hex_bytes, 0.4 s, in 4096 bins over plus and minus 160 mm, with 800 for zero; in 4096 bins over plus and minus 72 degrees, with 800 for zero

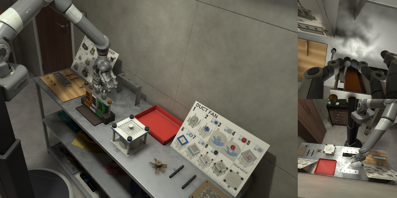R -206 843 1339, 0 100 0, 80 0 -60, 15, tips 0 -21 175, 30 95 176, 0 18 177, -30 95 176. Base. Camera 978, 7 57 82, 99 -13 0

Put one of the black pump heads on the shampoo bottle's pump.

55487B4B57EE8017EDFF5800800800800800800800800800800800800800800800
